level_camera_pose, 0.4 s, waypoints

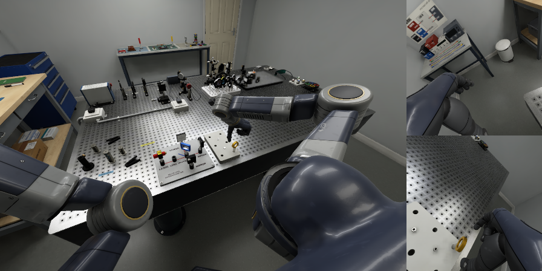R 155 473 517, 0 100 -1, 84 1 55, 41, tips 15 8 124, 15 85 125, 6 43 74, -10 40 66, -22 39 59. L -438 274 78, 2 100 7, 86 -5 50, 96, tips 15 12 123, 21 -106 124, 4 -106 125, -13 -107 122, -28 -104 102. Base. Head -36 42. Camera 608, 0 67 74, 100 0 0
R539618379500600499584501555041t500500500i500500500m500500500r500500500l500500500 L390568270502600507586495550096t500500500i500500500m500500500r500500500l500500500 B500500500 E500500

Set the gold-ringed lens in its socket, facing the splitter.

R541620380500600500584500555041r500500499 L390569270502600507586495550096
